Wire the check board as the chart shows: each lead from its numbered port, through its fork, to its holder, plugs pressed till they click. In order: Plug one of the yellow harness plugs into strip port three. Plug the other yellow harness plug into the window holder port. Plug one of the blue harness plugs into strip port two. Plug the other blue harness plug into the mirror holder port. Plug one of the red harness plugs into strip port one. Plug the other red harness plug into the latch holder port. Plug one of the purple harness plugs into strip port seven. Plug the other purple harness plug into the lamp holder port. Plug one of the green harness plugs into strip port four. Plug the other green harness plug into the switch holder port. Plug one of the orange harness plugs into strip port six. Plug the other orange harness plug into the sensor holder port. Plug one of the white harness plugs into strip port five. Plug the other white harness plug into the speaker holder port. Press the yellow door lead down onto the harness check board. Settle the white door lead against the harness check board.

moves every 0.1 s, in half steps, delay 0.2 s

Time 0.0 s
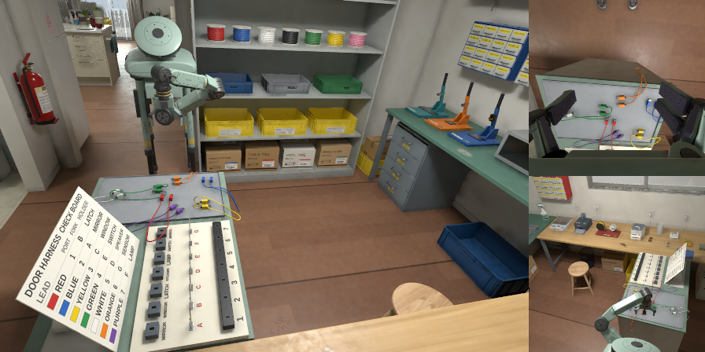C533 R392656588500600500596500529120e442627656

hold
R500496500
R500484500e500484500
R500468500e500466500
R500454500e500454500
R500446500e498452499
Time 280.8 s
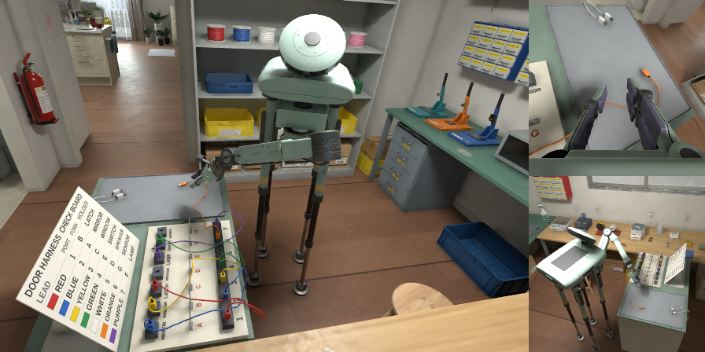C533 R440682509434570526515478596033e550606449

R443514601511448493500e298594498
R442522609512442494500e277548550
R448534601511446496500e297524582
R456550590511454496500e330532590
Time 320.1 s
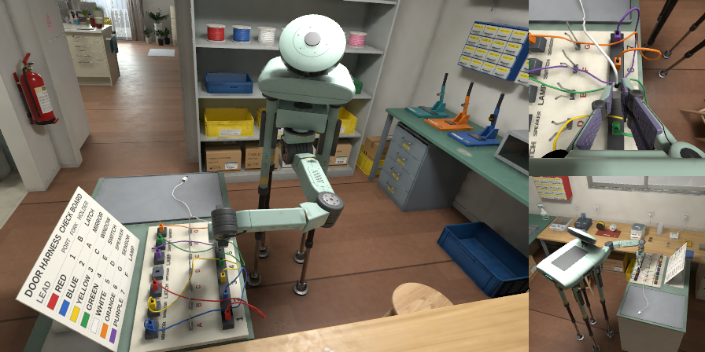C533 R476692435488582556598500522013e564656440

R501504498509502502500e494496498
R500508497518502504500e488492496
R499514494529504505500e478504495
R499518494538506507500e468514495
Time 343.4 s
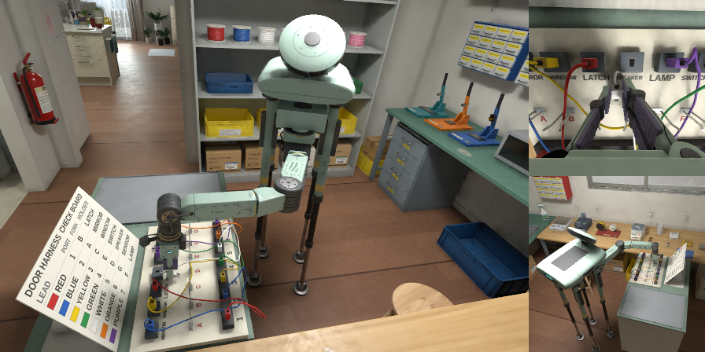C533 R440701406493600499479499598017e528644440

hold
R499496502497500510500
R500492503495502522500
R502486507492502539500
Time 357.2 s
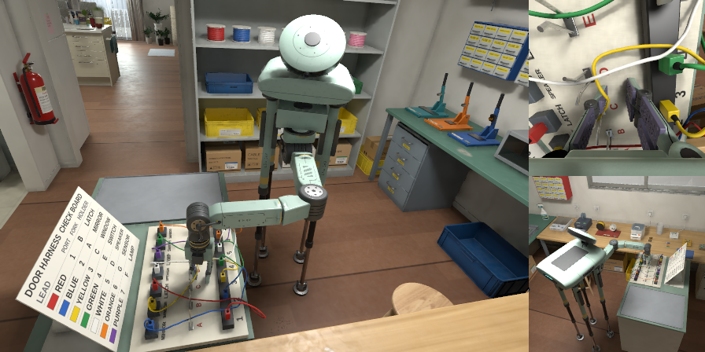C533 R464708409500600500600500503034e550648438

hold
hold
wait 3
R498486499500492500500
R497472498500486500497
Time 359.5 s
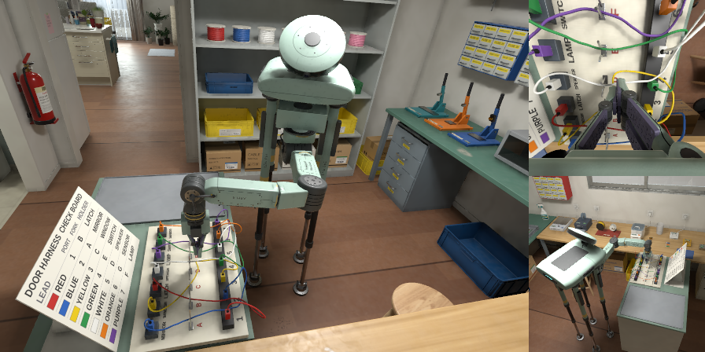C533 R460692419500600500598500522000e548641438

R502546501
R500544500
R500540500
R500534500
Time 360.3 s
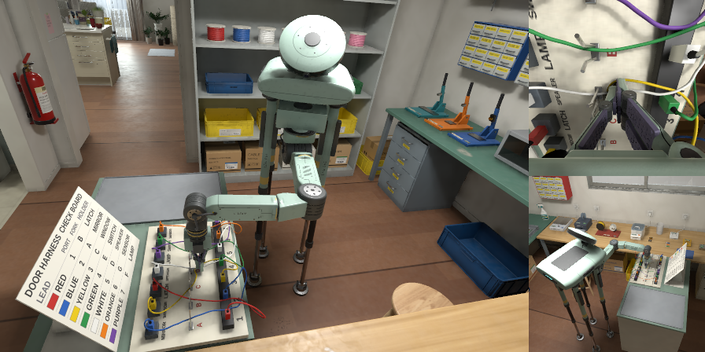C533 R461707419500600500598500522000e549648438

R500498500
R500488500
R500476500
R500464500
R500456500
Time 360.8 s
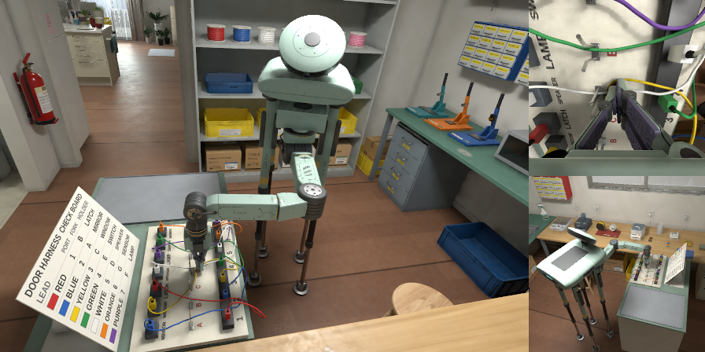C533 R461705419500600500598500522000e549647438

R500450500
R500452500
R500458500
R500470500
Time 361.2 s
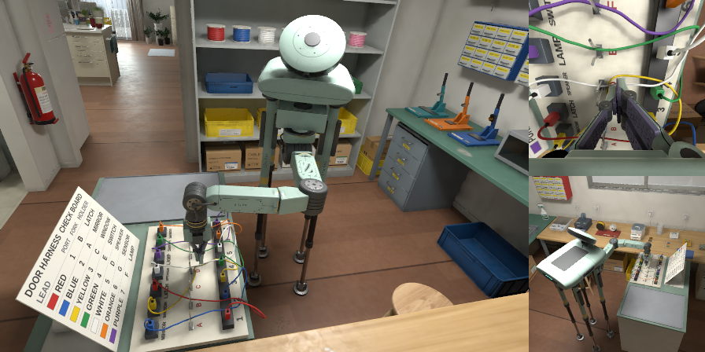C533 R461695419500600500598500522000e549642438

R500484500
hold
hold
hold
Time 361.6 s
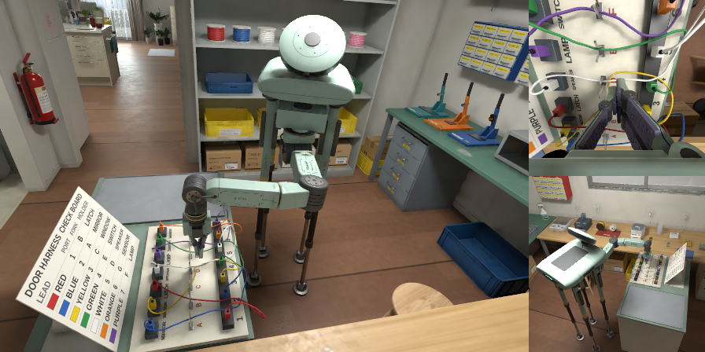C533 R461691419500600500598500522000e548639438

R500484500
R504462501499500502512
R514436501498500506500
R526420503497500510533
R535420505497500513500
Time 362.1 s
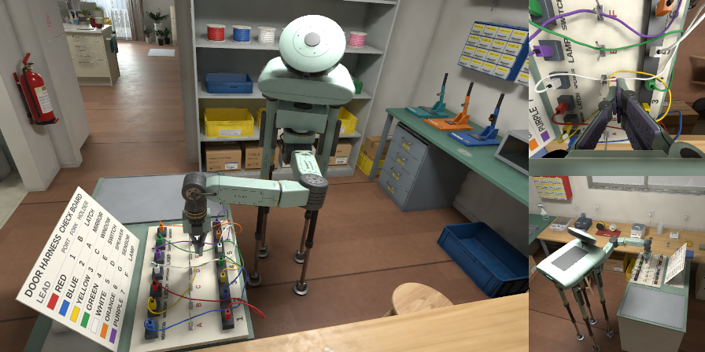C533 R461685420499600499598501521000e550636439

R539432505496500515540e557486509
R540446504496500515536e557496509
R539454503496500515540
R538460504494500513540
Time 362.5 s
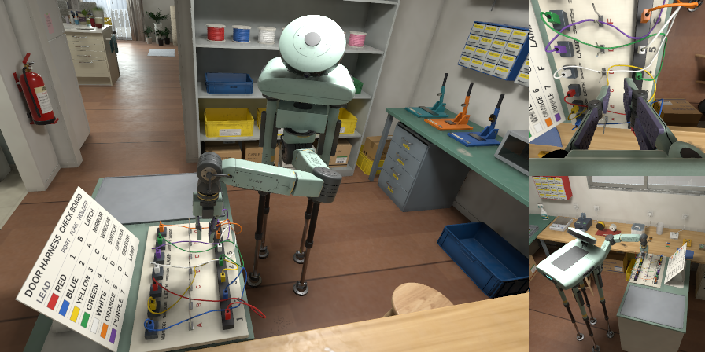C533 R469670420489599496597511521031e562632441

R536462506496500512540
R535466505498500512537
R529472502497500510500
R516484502
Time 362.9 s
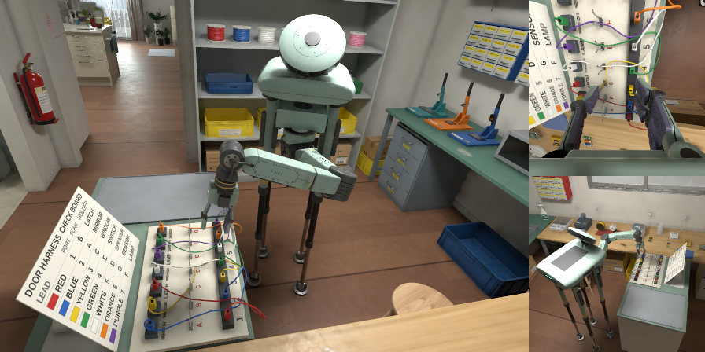C533 R477661421479598492595522521067e574632444

hold
hold
hold
hold
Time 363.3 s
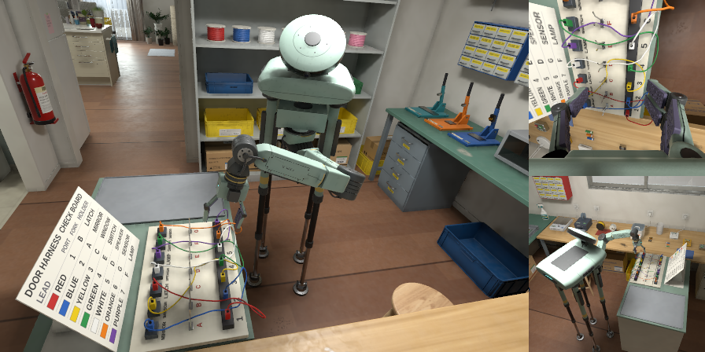C533 R479658422476597491595526520090e576632445

hold
hold
hold
hold
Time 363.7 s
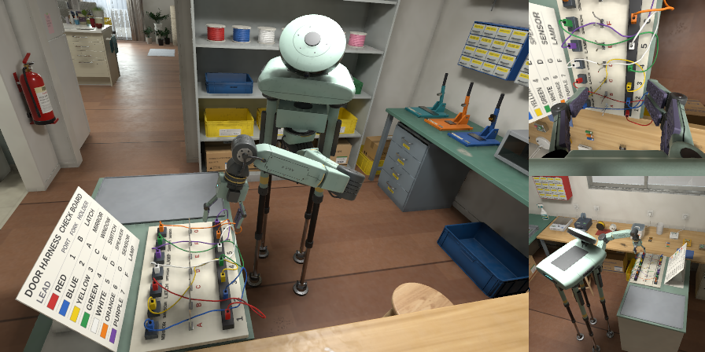C533 R479658422476597491595525520090e576632445

hold
hold
hold
hold
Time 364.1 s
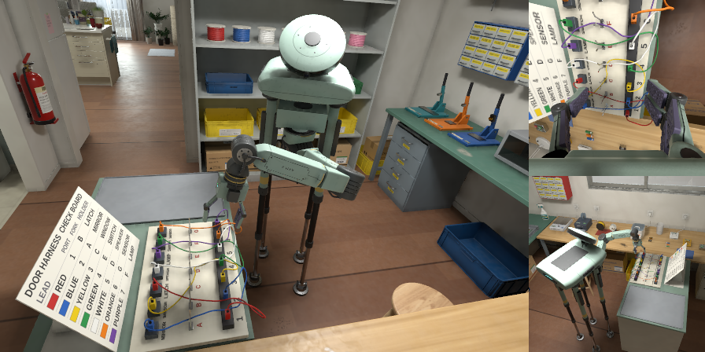C533 R479658422476597491595525520090e576632445

done
